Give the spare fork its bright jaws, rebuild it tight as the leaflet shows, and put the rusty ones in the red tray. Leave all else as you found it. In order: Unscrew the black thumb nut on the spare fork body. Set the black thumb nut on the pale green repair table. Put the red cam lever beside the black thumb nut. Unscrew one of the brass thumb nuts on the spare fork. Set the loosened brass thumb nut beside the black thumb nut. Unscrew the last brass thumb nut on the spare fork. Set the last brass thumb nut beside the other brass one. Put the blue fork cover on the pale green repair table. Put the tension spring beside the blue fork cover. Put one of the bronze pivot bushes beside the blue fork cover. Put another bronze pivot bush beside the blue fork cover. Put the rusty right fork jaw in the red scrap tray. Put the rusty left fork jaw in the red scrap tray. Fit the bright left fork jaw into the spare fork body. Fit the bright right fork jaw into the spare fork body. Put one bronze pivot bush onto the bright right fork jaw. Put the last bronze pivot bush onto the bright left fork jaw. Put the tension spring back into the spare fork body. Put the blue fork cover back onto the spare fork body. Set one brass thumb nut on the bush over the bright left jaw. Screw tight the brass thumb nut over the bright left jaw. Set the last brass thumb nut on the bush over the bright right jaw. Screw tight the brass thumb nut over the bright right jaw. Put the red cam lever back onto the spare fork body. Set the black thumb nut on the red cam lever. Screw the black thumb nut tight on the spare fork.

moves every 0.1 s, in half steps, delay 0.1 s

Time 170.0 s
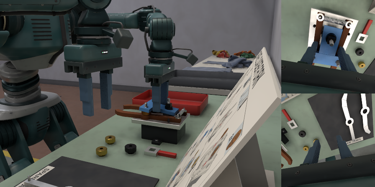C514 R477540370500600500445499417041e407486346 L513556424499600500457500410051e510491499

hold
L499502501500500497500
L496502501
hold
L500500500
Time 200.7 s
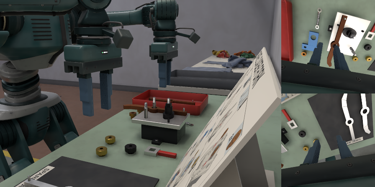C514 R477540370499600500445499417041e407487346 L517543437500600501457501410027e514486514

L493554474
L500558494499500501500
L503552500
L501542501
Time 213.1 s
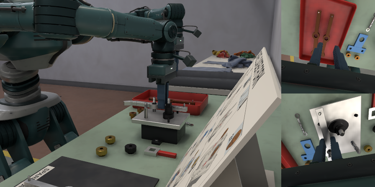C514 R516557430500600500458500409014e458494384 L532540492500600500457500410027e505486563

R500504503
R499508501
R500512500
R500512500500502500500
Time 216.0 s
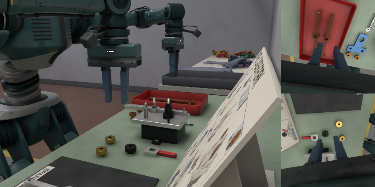C514 R483541387500600501407500536028e418485349 L532540492500600500457500410027e505486563

R425526403499600501500
R430540409500602503500
R436556418501602501500e414516495
R449568436500600500500e439514499
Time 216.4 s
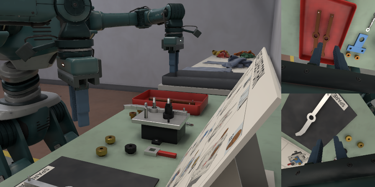C514 R467546366500600500458500591028e395489344 L532540492500600500457500410027e505486563

R467574455499598501500e466516501
R483566475500584503500
R492550491499564501500
R497528497499536499500
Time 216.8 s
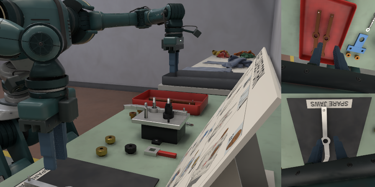C514 R459561355500600501528499596028e386492344 L532540492500600500457500410027e505486563

R500510500500512500500
hold
hold
R496506496
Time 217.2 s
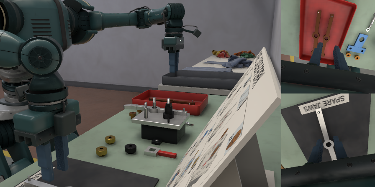C514 R458565355500600500543500590028e386493344 L532540492500600500457500410027e505486563

R495514491500498500500
R496528493
R499536499
R500532500
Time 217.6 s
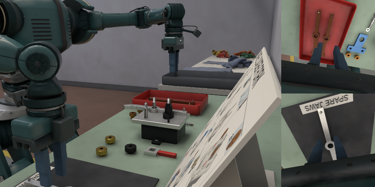C514 R458568354500600500543500590028e386494344 L532540492500600500457500410027e505486563

R500522500
R500512500
hold
hold
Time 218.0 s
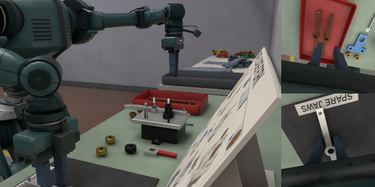C514 R458574354500600500542500591028e387495344 L532540492500600500457500410027e505486563

hold
R500498500499500499473
hold
hold
hold
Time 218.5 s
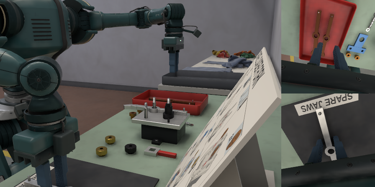C514 R458573354500600500543500591028e387495344 L532540492500600500457500410027e505486563

hold
hold
hold
hold
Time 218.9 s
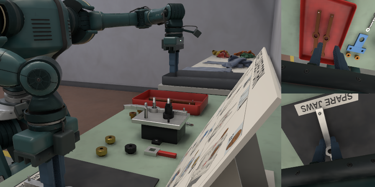C514 R458573354500600500542500591014e387495344 L532540492500600500457500410027e505486563

R500488500
R500466500
R504440502500484500500
R505420506500456500500
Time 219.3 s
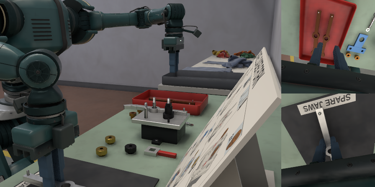C514 R458569354500600500541500591014e386495344 L532540492500600500457500410027e505486563

R517406522500426500500
R535400541500402500500e531470499 Le500502500
R554410562499390499500e559470500
R569430581500386497500e583472505
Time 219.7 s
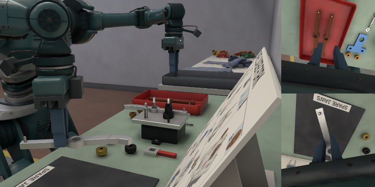C514 R463549360500600500482500598014e389490344 L532540492500600500457500410027e505487563

R577452592501386499500e601476513
R581470597500386500500 Le500490497
R583484600500386500500
R583494600501386499500
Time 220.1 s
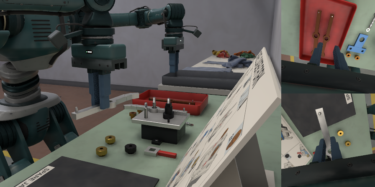C514 R480539381499600500413500549014e410485347 L532540492501600500457500410027e505486563

R585502601503386497500
R585506601503386497500
R579510595500384497500e598502568
R571516587500384497500e579502566
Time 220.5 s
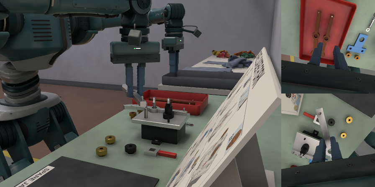C514 R498540403500600500406500465014e434485358 L532540492500600500457500410027e505486563

R555522566501396499500
R538528544501416499500
R520524522501444499500
R507512507500474500500
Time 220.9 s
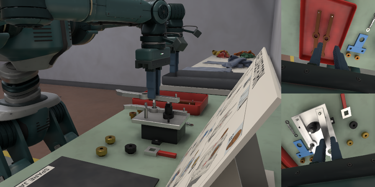C514 R509546416500600500452500412014e448487371 L532540492500600500457500410027e505486563

hold
hold
R500502497
R502508496
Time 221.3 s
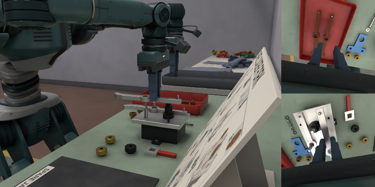C514 R509546417500600500458500409014e449488372 L532540492500600500457500410027e505486563

R501518499501500501500
R500526500
R499528501
R500526500
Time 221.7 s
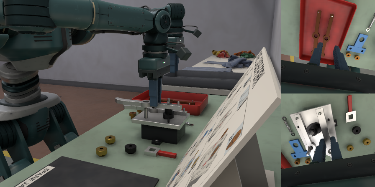C514 R509551416500600500458500409014e449490372 L532540492500600500457500410027e505486563

R500522500
R500520500
R500512500
hold
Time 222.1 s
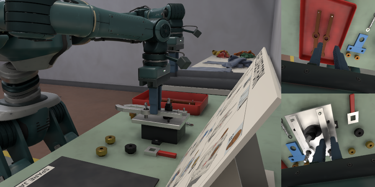C514 R510556416500600500458500409014e449493372 L532540492500600500457500410027e505486563

R499498501
hold
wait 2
R499500499500502500500
R499502499
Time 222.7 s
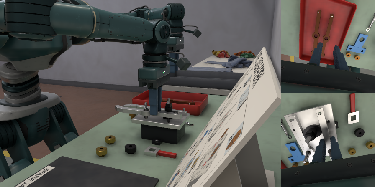C514 R509557416500600500458500409014e449493372 L532540492500600500457500410027e505486563

R499508501
R499512501
R500512500
R500508500
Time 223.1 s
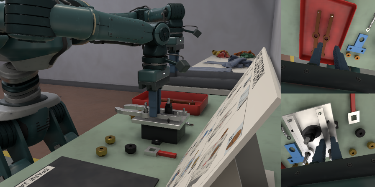C514 R509558416500600500457500410014e449494372 L532540492500600500457500410027e505486563

R500504500
hold
hold
R500504500500500500514 L483500491500500500509
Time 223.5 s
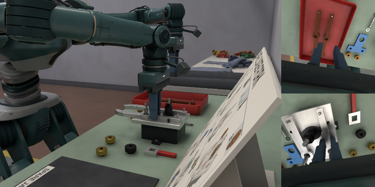C514 R509559416500600500457500410014e449495372 L532540492500600500457500410027e505486563

R500502500 L464500479
R500488500 L442500466
R500472500 L425502457
R500462500 L410508449
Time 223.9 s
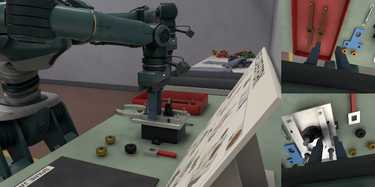C514 R509558416500600500457500410028e449494372 L523540487501600500457500410036e506486561

R500456500 L405520446501500501500
R500450500 L414550451
R497446497 L431580460
R489442485 L456592475
